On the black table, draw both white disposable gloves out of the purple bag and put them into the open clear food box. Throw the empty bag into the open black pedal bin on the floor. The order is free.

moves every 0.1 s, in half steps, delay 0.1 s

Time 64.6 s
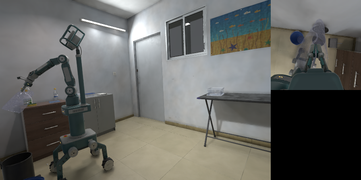C506 R202516597465580451418500558002

hold
hold
hold
hold
hold
hold
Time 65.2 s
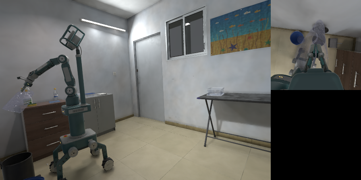C506 R202516597465580451418500558002

hold
hold
hold
R498522501
R493548499
R488576497502502499500
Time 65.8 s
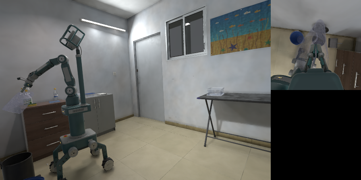C506 R201522597465580451418500558002

R488594497504502498500
R487600495
R485602496502502499500
R486602498504502498500
R488602497
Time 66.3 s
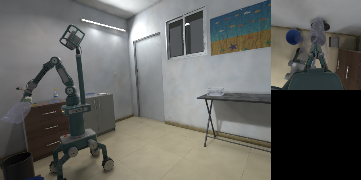C506 R197546596466581453419500559002

R487602495502500499500
R487602495501502497500
R485600496501502497500
R486600498502502499500
R485600496502502499500
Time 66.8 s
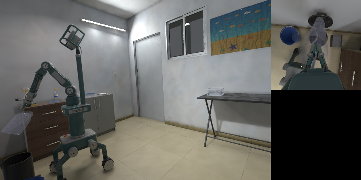C506 R193575594467583455420501560002

R487602495502500499500
R487600495502500499500
R487600495502502499500
R487600495502502499500
R487598495
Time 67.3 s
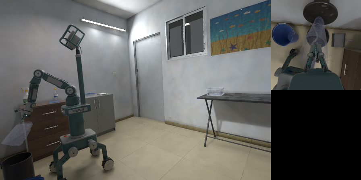C506 R189606593468585457421501561002

R488594495502500499500
R493588495
R496584495
R496584495503500501500
R496584495
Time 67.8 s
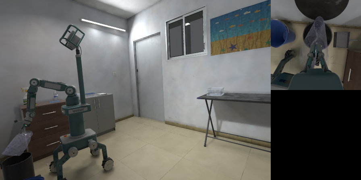C506 R187632591469586459421500561002

R496582497
R496582497500502500500
R496584495501502497500
R495582494
R494580492
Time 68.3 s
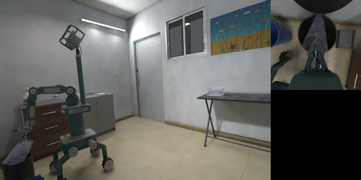C506 R186653590470586460421501561002

R493576490
R489570487
R487564486501500502500
R486562485
R486562485
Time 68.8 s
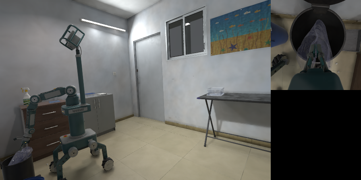C506 R183674587469587460421500561002

R485560483
R485560483
R485560483
R486550485
R488534488
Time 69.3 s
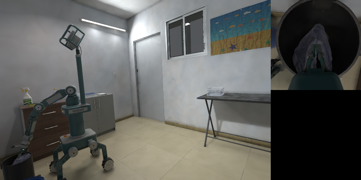C506 R179692582470587460421500561002

R493516495
hold
hold
hold
hold
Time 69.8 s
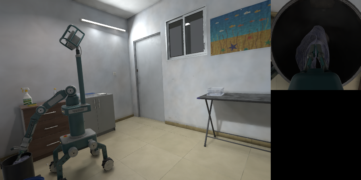C506 R178695581469587460421500561002

hold
R502494499
hold
hold
hold
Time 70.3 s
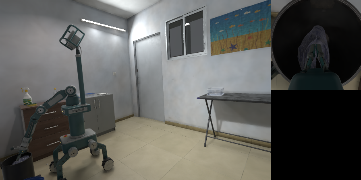C506 R178695581469587460421500561002

R500496500500500500540
R500496500500500500540
R501498502500500500540
R503498501500500500540
R503496501500500500530
R500496500
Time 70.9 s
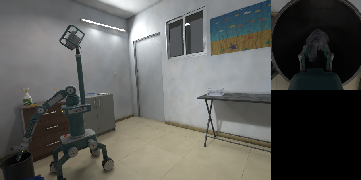C506 R178695581470587460421500561049

hold
hold
R503486501
R506466504498500501500
R505440506
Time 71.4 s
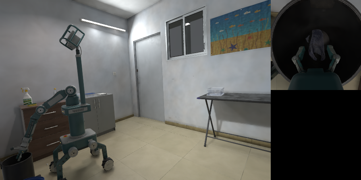C506 R178694581470587460421500561060

R509420509499500503500
R510408511497500504500
R511408513
R510406511496498502500
R512406510
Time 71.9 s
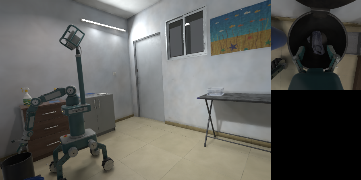C506 R180674583467585459421499562060

R512406510496500502500
R510408511496500502500
R509416509
R505432506
R504454505498500501500
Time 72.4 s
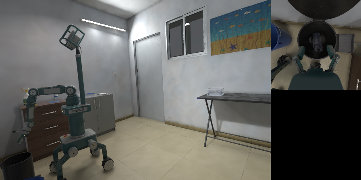C506 R183649586466583457421499561060

hold
hold
hold
hold
hold
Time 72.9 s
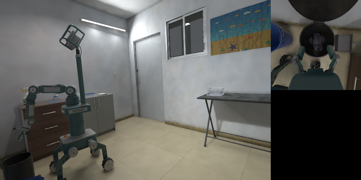C506 R183645587465583456421499561060

hold
hold
hold
hold
hold
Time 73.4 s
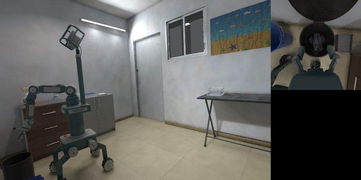C506 R183645587465583456421499561060

hold
hold
hold
hold
hold
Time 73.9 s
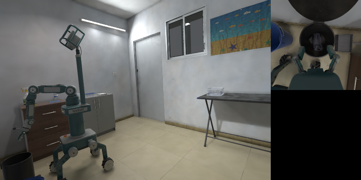C506 R183645587465583456421499561060

done
